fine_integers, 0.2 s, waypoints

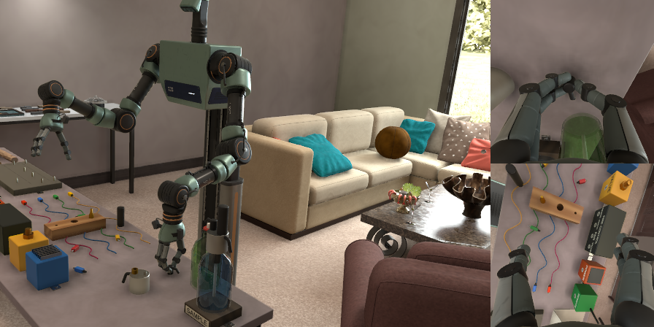R 595 -135 263, 16 37 -92, 91 30 28, 126, tips 0 -75 146, 12 74 147, -12 74 147. L 481 439 24, 0 0 -100, -100 -10 0, 6, tips 0 10 144, 12 -10 146, -12 -15 146. Base. Camera 1283 1512 720, -69 -68 -26, -71 70 7
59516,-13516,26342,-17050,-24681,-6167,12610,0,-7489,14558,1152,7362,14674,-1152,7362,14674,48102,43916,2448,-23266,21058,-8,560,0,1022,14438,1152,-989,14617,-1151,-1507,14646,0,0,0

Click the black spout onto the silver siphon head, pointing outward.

59517,-13480,26344,-17049,-24683,-6185,12610,0,-7487,14559,1152,7360,14675,-1151,7360,14675,48364,43164,4698,-23406,20998,-3,0,0,-1538,12935,1151,1043,13556,-1151,736,13603,4,6,9
